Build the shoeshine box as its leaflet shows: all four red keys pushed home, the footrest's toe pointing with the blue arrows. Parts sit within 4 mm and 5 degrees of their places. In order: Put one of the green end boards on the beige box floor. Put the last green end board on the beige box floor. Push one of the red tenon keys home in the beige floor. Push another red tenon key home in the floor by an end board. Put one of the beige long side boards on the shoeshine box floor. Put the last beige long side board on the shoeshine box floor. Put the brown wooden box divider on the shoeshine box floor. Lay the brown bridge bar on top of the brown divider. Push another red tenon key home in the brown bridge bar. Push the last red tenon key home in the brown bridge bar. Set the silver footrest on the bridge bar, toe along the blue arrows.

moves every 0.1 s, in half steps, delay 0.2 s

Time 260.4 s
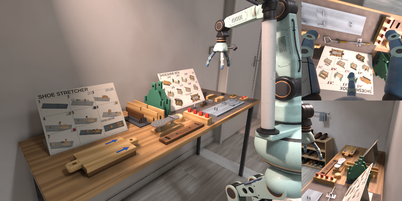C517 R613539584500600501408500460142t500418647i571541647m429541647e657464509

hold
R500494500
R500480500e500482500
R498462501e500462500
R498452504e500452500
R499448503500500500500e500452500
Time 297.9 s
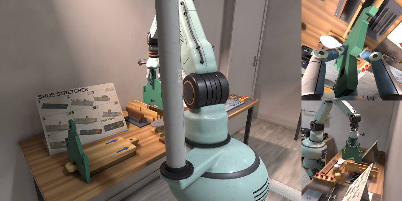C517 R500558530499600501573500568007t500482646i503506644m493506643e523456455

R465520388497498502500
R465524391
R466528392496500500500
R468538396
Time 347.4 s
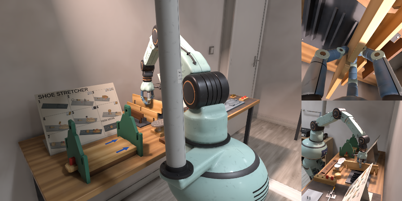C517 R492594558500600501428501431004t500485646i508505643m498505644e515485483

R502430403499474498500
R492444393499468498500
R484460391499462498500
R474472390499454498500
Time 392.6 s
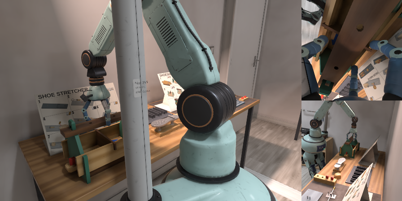C517 R443576444503600495435506575098t500438646i545528646m455531646e495458406

R500476500501498502500t500513500i489493500m510492500
R504456502501496502500t500511500m510493500
R524450516501490502500t500511500i490494500m510494500
R545454536502482503500t500511500i490494500m510494500
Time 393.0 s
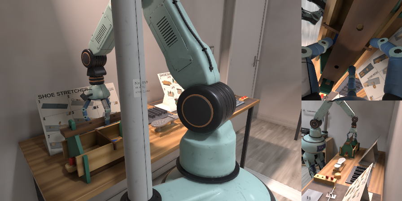C517 R443573444503600496434505575078t500452646i540523646m459524646e498456404

R566460556503476505500t500512500i490494500m510494500
R582464570506474506500t500512500i490494500m510494500
R589470575508472505500t500512500i490494500m510494500
R590476577508468505500t500503499i497498499m503498499
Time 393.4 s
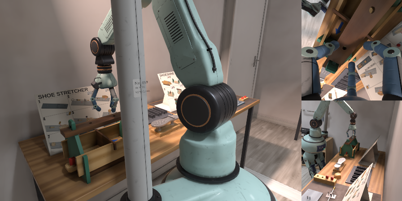C517 R454563453500600498423501564051t500466647i528517646m471517646e508452403

R590484581509466504500t500511497i487492495m514492495
R590492581510464505500t500503499i497498499m503498499
R589500582512460504500t500512497i487492495m513493495
R587506583514456503500t500499502i503502503m497502503
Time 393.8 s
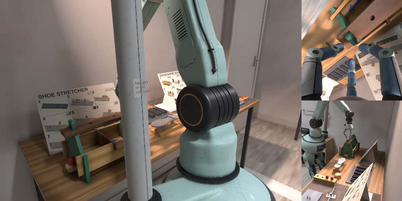C517 R475558471495600503410494543028t500476645i518511644m481511644e516450404

R590514584515454502500t500504499i495497499m505498499
R587520583516456504500t500496502i506504503m494503503
R587526583518454503500m496502502
R586530581517456501500i505503502
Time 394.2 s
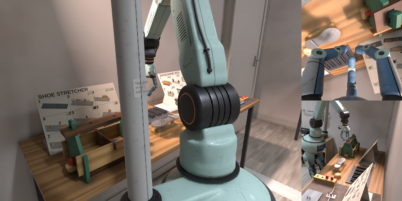C517 R494560489489599510401488511020t500480645i515508645m485509644e522453411

R586536581516458500500
R583542581518460499500
R585546580519462500500
R585548580516466500500
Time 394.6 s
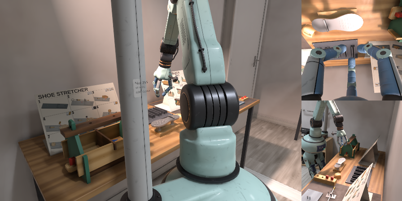C517 R513567506483597517404487477029t500478646i519511646m480511647e528459424

R583548576515470498500
R585552575515472498500
R583554572513476499500
R585556572511480498500
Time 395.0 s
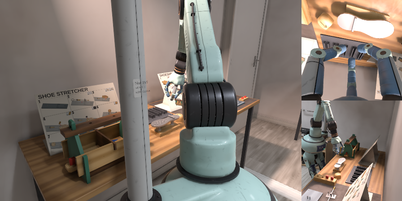C517 R532577523478595522413491452029t500478646i519511646m480511647e537471438

R585556568511484498500
R587558567509486499500
R586556563509488499500
R582554558506492499500
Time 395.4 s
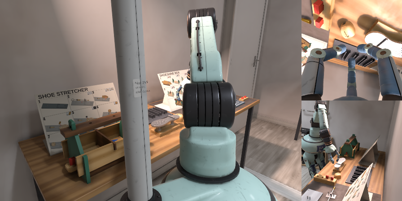C517 R551589538475594525421496439029t500478646i519511646m480511647e549489450

R567544546506494499500
R547532532504496500500
R524516516
R506506506502500499500
